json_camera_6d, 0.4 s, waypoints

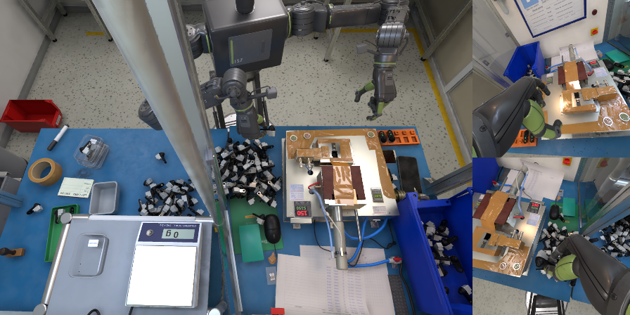R 94 -93 889, 50 1 87, -11 99 5, 0, tips 15 38 125, 16 55 126, 7 44 64, -10 42 57, -22 41 52. L 416 -158 874, -23 51 83, -30 -85 44, 40, tips 15 -9 117, 15 -84 117, 6 -43 74, -10 -40 66, -22 -39 59. Base. Camera 1014, -3 -41 -91
{"right": {"position": [0.094, -0.093, 0.889], "rotation": [0.860, 0.122, -0.495, -0.109, 0.993, 0.054], "gripper": 0.000, "thumb": [0.015, 0.038, 0.125], "index": [0.016, 0.055, 0.126], "middle": [0.007, 0.044, 0.064], "ring": [-0.010, 0.042, 0.057], "little": [-0.022, 0.041, 0.052]}, "left": {"position": [0.416, -0.158, 0.874], "rotation": [-0.927, 0.147, -0.345, -0.298, -0.848, 0.439], "gripper": 0.040, "thumb": [0.015, -0.009, 0.117], "index": [0.015, -0.084, 0.117], "middle": [0.006, -0.043, 0.074], "ring": [-0.010, -0.040, 0.066], "little": [-0.022, -0.039, 0.059]}, "base": [0.000, 0.000, 0.000]}

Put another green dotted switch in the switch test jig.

{"right": {"position": [0.181, -0.111, 0.891], "rotation": [0.701, 0.473, -0.533, -0.265, 0.867, 0.421], "gripper": 0.000, "thumb": [0.017, 0.048, 0.122], "index": [0.018, 0.045, 0.123], "middle": [0.007, 0.044, 0.064], "ring": [-0.011, 0.043, 0.057], "little": [-0.021, 0.041, 0.052]}, "left": {"position": [0.313, -0.145, 0.867], "rotation": [-0.844, 0.216, -0.491, -0.452, -0.779, 0.434], "gripper": 0.040, "thumb": [0.015, -0.009, 0.116], "index": [0.015, -0.085, 0.117], "middle": [0.006, -0.043, 0.074], "ring": [-0.010, -0.040, 0.066], "little": [-0.021, -0.039, 0.058]}, "base": [0.000, 0.000, 0.000]}
